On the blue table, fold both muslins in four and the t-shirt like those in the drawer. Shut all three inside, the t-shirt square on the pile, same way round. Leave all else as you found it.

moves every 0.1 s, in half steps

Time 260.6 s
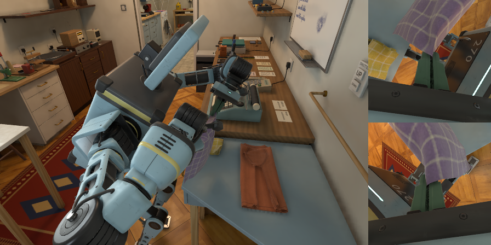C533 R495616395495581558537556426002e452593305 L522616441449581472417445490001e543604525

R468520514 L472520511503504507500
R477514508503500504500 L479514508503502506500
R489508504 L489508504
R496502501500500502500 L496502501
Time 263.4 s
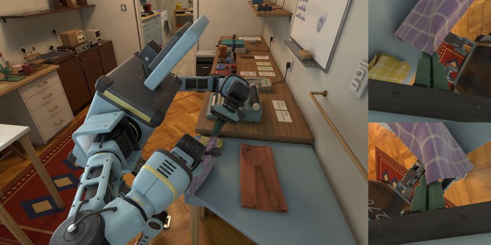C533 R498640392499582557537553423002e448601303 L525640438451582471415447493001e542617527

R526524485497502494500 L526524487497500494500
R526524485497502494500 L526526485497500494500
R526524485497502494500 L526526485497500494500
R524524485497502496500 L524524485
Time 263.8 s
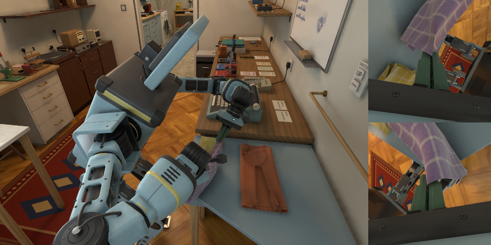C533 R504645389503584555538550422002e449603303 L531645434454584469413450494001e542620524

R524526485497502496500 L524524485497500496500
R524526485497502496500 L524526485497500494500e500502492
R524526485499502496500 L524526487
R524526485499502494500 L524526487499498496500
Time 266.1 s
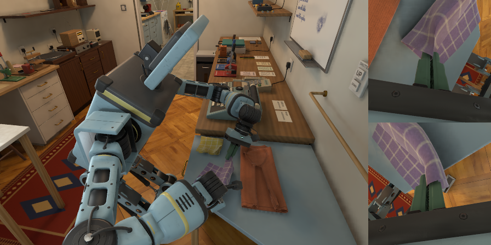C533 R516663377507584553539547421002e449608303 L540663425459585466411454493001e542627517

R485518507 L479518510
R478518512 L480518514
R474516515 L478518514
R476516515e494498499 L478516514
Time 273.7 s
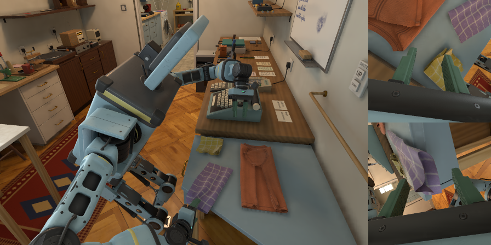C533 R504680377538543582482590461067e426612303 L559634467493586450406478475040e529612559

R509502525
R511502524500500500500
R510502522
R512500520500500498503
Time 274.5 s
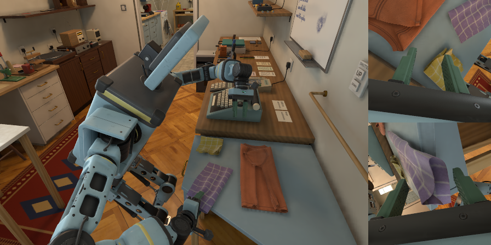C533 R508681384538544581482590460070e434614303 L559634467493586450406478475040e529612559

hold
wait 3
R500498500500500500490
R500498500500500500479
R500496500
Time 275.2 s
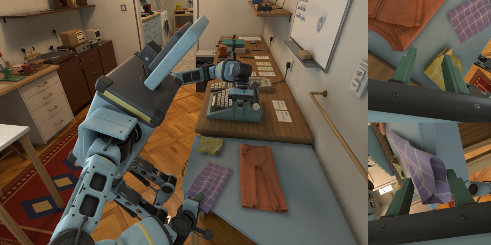C533 R507680384538544581482590460049e433614303 L559634467493586450406478475040e529612559

R500496502500500500487
hold
R502498502500500500490
hold
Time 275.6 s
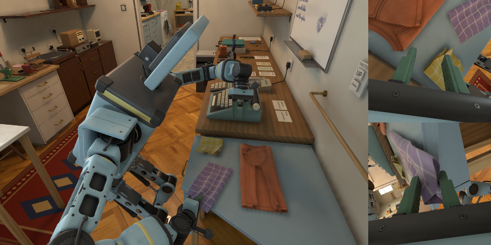C533 R508680385538544581482590460029e433614303 L559634467493586450406478475040e529612559

R500496500500500500490
R500496500
R500498502500500500491
R500498502
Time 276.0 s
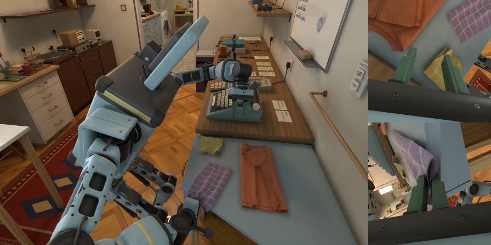C533 R508679385538544581482590460009e433613303 L559634467493586450406478475040e529612559

R500498502500500500497
hold
R500500500500500500505
R500500500500500500495
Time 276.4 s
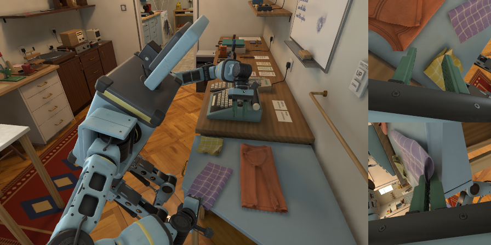C533 R508679385538544581482590460005e433613303 L559634467493586450406478475040e529612559

hold
R500502498
hold
hold
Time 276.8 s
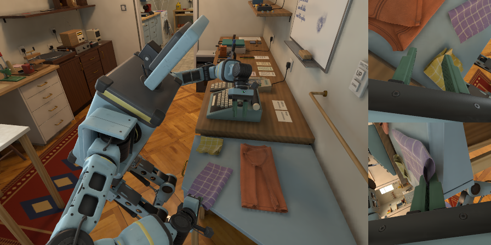C533 R508678385538543582482590461003e433613303 L559634467493586450406478475040e529612559

hold
R502500500496500503500
R502492502494500503500
R505482503493500503500
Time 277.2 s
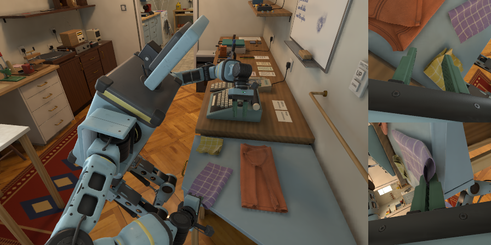C533 R508677385538546581481589459002e433613303 L559634467493586450406478475040e529612559

R505474507491500506500
R506470511489500506500
R507470513489500506500
R507470515487500508500
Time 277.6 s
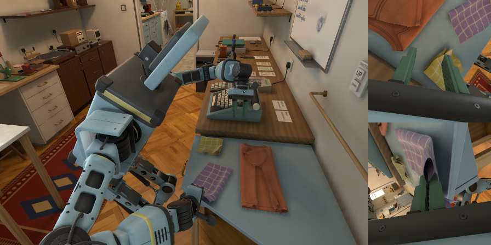C533 R509670388535554576476584451002e433611303 L559634467493586450406478475040e529612559

R509472517482500512500
R511474516480500512500e543480500
R511476516480500514500
R512478518480500514500
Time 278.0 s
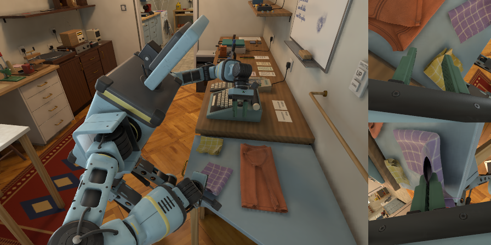C533 R512665391529568567469573439002e441607303 L559634467493586450406478475040e529612559

R512480518480500512500
R512480518480502512500
R512482518478502512500
R512484518478500512500
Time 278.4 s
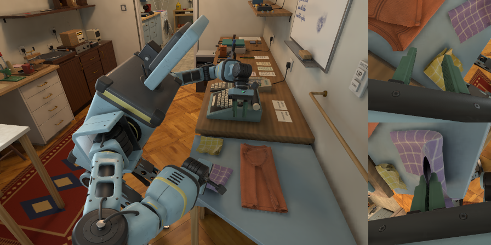C533 R514660395522581555462559428002e455601304 L559634467493586450406478475040e529612559

R512486518480500512500
R512486518480500512500
R510486519480500512500
R510488519480500512500
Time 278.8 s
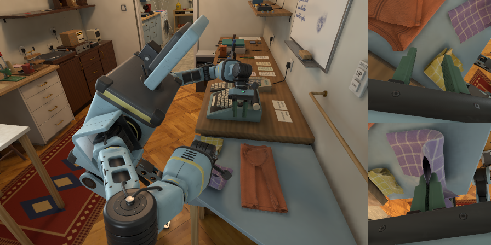C533 R517657400514590541457543421002e469594310 L559634467493586450406478475040e529612559

R511490516480500514500
R511490516480500514500
R512494518480500512500e558462548
R512498518480500512500
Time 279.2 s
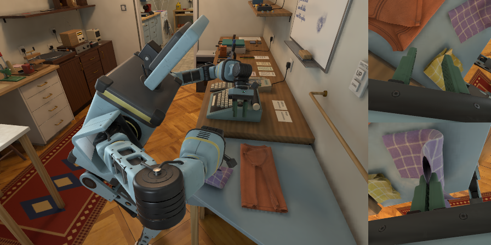C533 R519655403505596527454526415002e483586319 L559634467493586450406478475040e529612559

R512500518480500512500
R512506518480500512500
R512512518480500512500
R512518520480500512500
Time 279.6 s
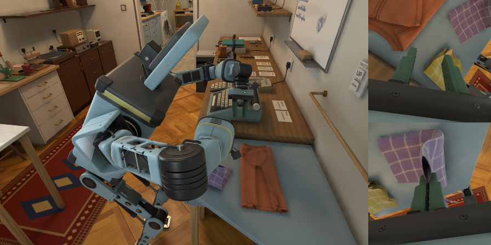C533 R522657408495599512452508413002e494581331 L559634467493586450406478475040e529612559

R512520520479500510500
R512522520480500512500
R512524520480500512500
R512524520480498512500
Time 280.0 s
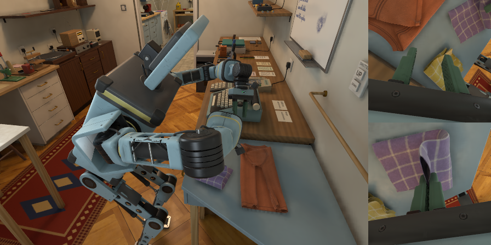C533 R525662412486599496452490413002e505581345 L559634467493586450406478475040e529612559

R512522520479500510500e535502565
R512522520481500510500e530504563
R512522520483500509500
R512522520483500509500
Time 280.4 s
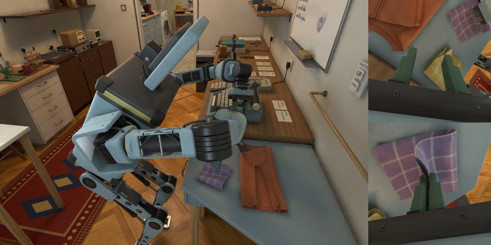C533 R527667417478596483454474415002e512583359 L559634467493586450406478475040e529612559

R514522518485500509500
R512522518485500509500
R509520517487500507500
R509516515489500504500
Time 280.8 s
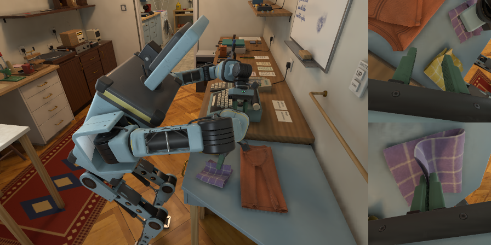C533 R530672421472592473456463419002e517588370 L559634467493586450406478475040e529612559

R506512511493500503500
R503506506496498503500
hold
R500500500500500500500
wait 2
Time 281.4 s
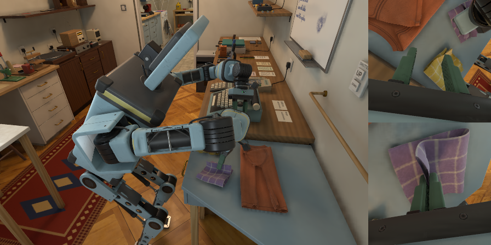C533 R530673422471591470457460419002e518590374 L559634467493586450406478475040e529612559

R503504504
R505508507
R506508509
R506506509
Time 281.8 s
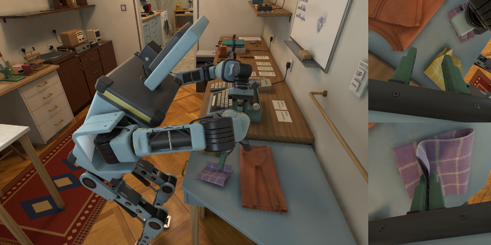C533 R532674423471591470457460419002e518591376 L559634467493586450406478475040e529612559

R503504506
hold
hold
hold
R500500502500500500510
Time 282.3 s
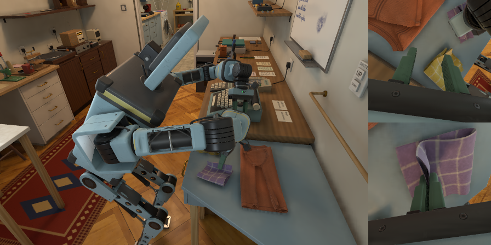C533 R532675424471591470457460419004e519592376 L559634467493586450406478475040e529612559

R503502504500500500514
R503502504
R503500504
R500500502
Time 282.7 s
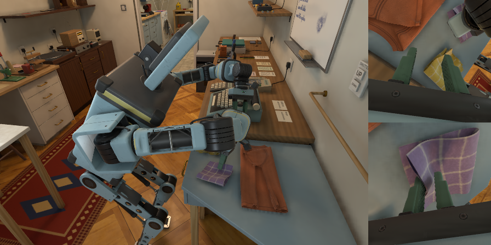C533 R532675425471591470457460419016e519592377 L559634467493586450406478475040e529612559

hold
hold
hold
R503502507
R509502515
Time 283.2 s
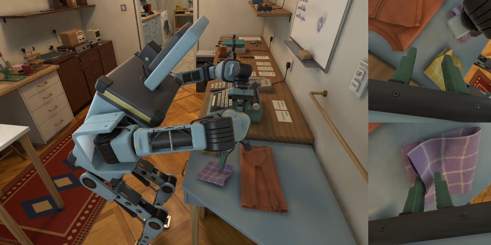C533 R533675426471591470457460419016e519593378 L559634467493586450406478475040e529612559

R514502522
R517502527
R518500533e501504536
R518496533
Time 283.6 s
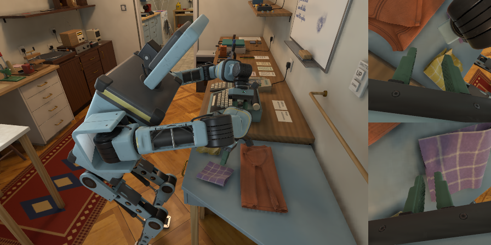C533 R537675432471591470457460419016e520595384 L559634467493586450406478475040e528612559

R515492526504500497500
R511488516507500497500
R510474512509500494500
R506464511509500494500
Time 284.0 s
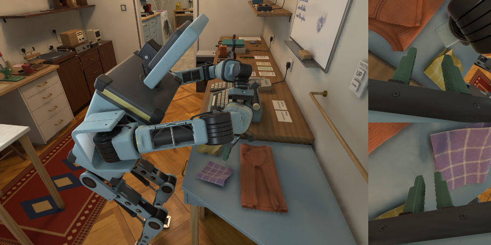C533 R539671436474593475456465417016e519593386 L559634467493586450406478475040e528611559

R506458509509500494500
R505458507509500494500
R503464504507500497500
R500472502506500497500
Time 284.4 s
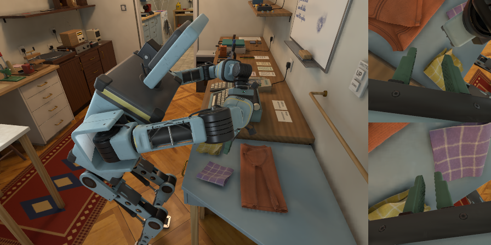C533 R540662437477595481454472415016e518588382 L559634467493586450406478475040e528611559

R500484502
hold
hold
hold
R500498500500500498500 L504500499502494500500
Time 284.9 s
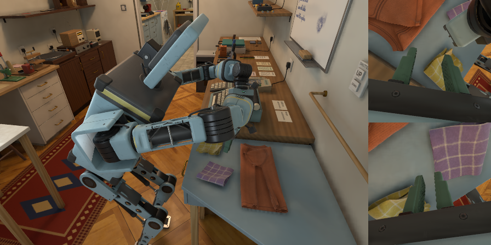C533 R540661437478596482454473415016e518587381 L559634467493586450406478475040e528611559

R502498500501498494500 L510500498502488502500
R504496501502494489500 L516502497505482503500
R502496502502494487500 L520502496507476503500
R505496503501492484500 L524502496507472503500
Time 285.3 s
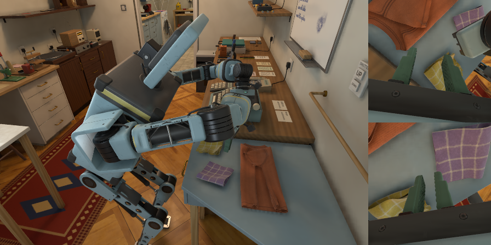C533 R541660437485597482455477414016e517585380 L562634467498588452410478462040e529611557

R507496505501492484510 L526504495507470503500
R507496507501492484500 L528506495507470503500
R507498507503492483500 L528506497507470503500
R508498509503492483500 L528506495507470505500
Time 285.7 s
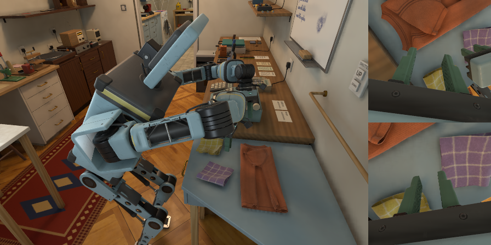C533 R542660439499598482458484411026e517581380 L568636466507590457422478441040e532609554

R510498508501492484500 L529508494507470505500
R510498510501492484500 L529510494507468503500
R510498512503492483507 L529510494507468503500e512488479
R511498514503492483500 L529512494507470503500
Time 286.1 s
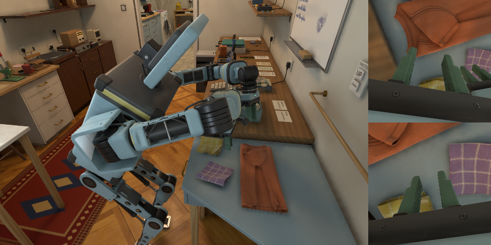C533 R545659441513598484462490408030e516579380 L575638464513593465440479423040e534608550

R511498514501490484500e494482511 L531512494507470503500
R511498516501490484500 L531514494507470503500
R514498518503492483500 L531514494507470503500
R514498518503492483500 L531516494507470505500
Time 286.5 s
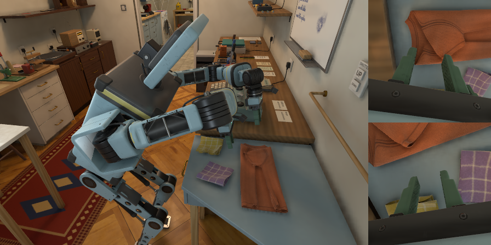C533 R547659444527595486468495406033e515576383 L582641463518595473460482410040e537607544

R513498516501492484500 L529514494507472503500
R508498513e507520497 L518510497504482501500
Re516550479
Re518562474
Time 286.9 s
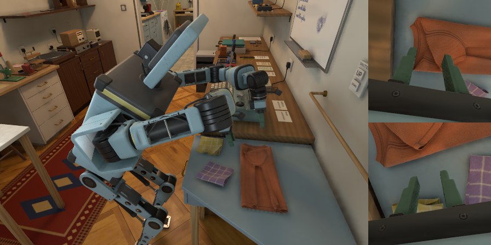C533 R549658447534593488471498404033e516581382 L586643462519596479473484405040e539607539

R502502498500500498500e515566473
R502500500e512568479 L500498500e500496500
Re509568484 Le500496500
Re506566491
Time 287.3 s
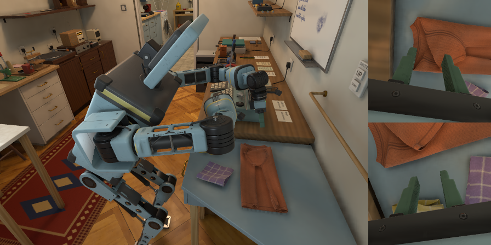C533 R549658447534593488471498404033e519596378 L586643462519596479473484405040e539607540

Re504568491
R500500500500500500507e501568496
R505500507501498494500e500544502 L512508498504492501500
R515500517499494486500e501512514 L525516493507484503500
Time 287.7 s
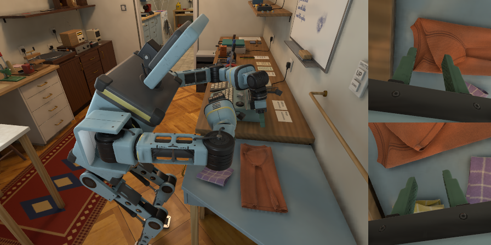C533 R550658447536593488471499404040e520608377 L587643462520596480475485404040e540607538

R531510533497492486500e502502532 L531540492509488506500
R547518544495492487500 L533558492511496506500
R557530552493492487500 L531572492511500506500
R563532555494492489500 L529578492511500504500
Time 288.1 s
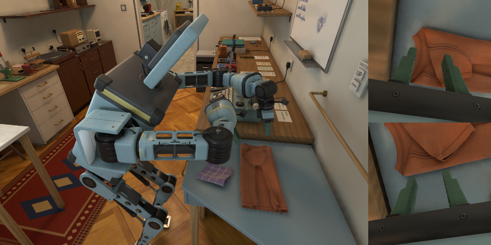C533 R559662456546588487477498403040e520610387 L594655460515598489481492402040e542610529

R554528549496494491500 L525566493509500502500
R542522537497494493500 L519550494507500503500
R524512522499496494500 L511530496
hold
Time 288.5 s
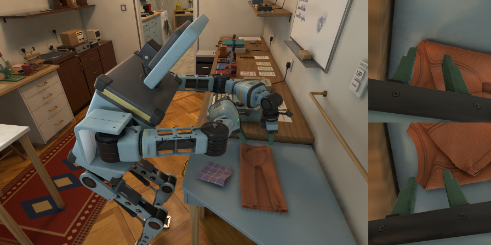C533 R569667464551585487480496402040e519613398 L598667459513599494481496402040e543615522

hold
R500500500
hold
R502514502 L500514500
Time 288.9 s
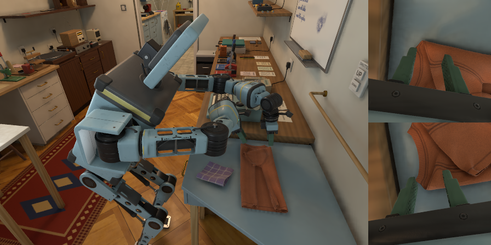C533 R569667464551585487481497402040e519613397 L598667459514599494481496402040e543615522

R505530503 L498532500e498506502
R507538505 L496542501e498514500
R507536503 L498540500e498518498
R502524502 L498528500
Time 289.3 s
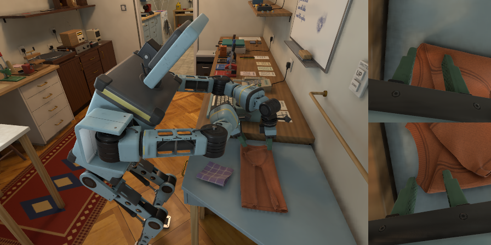C533 R570675465551585487481497402040e518617399 L598675459513599494481496402040e543618522

R502508500
hold
hold
R498506500 L500504500
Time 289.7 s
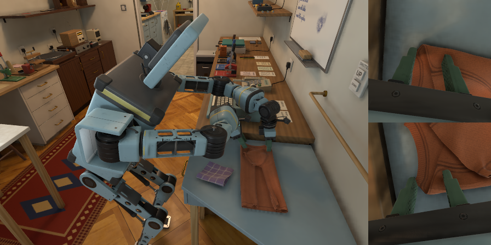C533 R570676465551585487481497402040e518617399 L598676459514599494481496402040e543618522

R500510500 L500510500
R500510500 L500512500
R500510500 L500510500
hold
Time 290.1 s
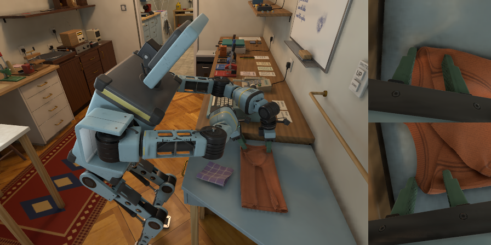C533 R570677465551585487481497402041e518618400 L598678459514599494481496402040e542619522

hold
hold
R500504500500500500495 L500506500500502502495
R500504498500500500490 L500506498500502500490
R500504498 L500506498502500500500
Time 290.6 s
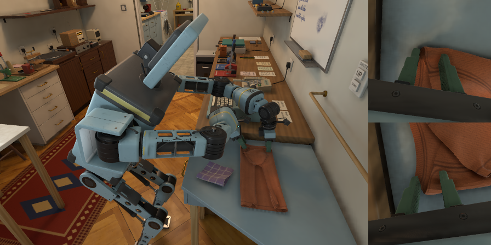C533 R570677465552585487481496402031e518618400 L598678458514599493481496402030e542619522

R500506498500500502496 L500506498502500500496
hold
R502504498502500500495 L498506498500500502495
R499504496
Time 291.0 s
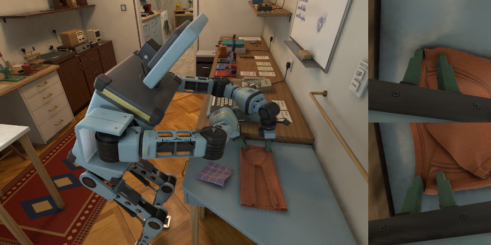C533 R570677464552585487481497402022e518618399 L598678458513599494481496402022e543619521

R499506496500500502495 L500506498500500500495
L499506496
R502506498500500500495 L500506498500500500495
R499506496 L499506496
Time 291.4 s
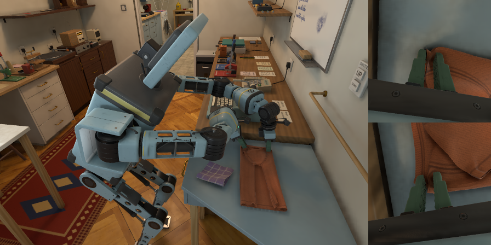C533 R570677464552584487481496402013e518618398 L598678457514599493481496402013e543619521

R499506496500500502496 L500506498502500502496
R501506496 L499506496
R501506496 L499506496500500500497
L500506498
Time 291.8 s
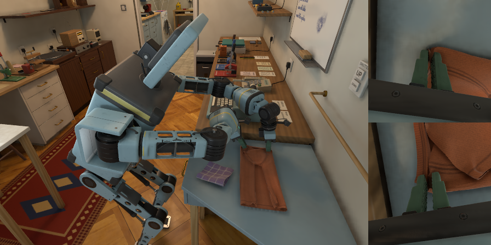C533 R570677463551585487481496402010e518618398 L597677457514599494481497402007e543619520

hold
R500506498500500500495
R500506498500500500495
hold
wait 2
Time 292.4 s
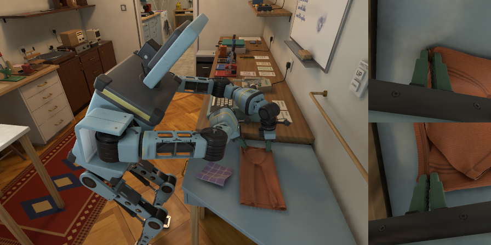C533 R570677463552585487481497402005e518618397 L597677457514599494481497402007e543619520

R500506498500500502490
hold
hold
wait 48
R501496496 L499498496
